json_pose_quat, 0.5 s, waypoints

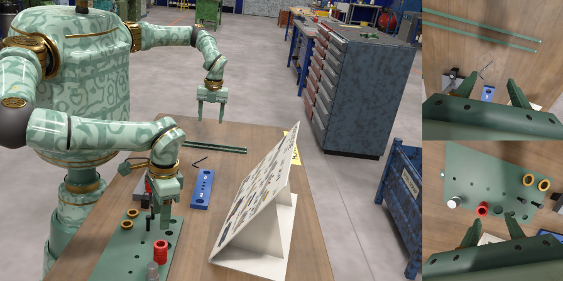R 469 -303 124, -2 1 -100, -69 72 2, 51. L 382 269 164, 1 -1 -100, 97 25 0, 66. Base. Camera 786 -957 663, -28 87 -42, 94 34 9
{"right": {"position": [0.469, -0.303, 0.124], "rotation": [0.007, 0.372, -0.928, -0.006], "gripper": 0.051}, "left": {"position": [0.382, 0.269, 0.164], "rotation": [0.007, 0.613, 0.790, -0.003], "gripper": 0.066}, "base": [0.000, 0.000, 0.000]}

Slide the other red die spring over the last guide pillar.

{"right": {"position": [0.484, -0.326, 0.092], "rotation": [0.004, 0.372, -0.928, -0.003]}}
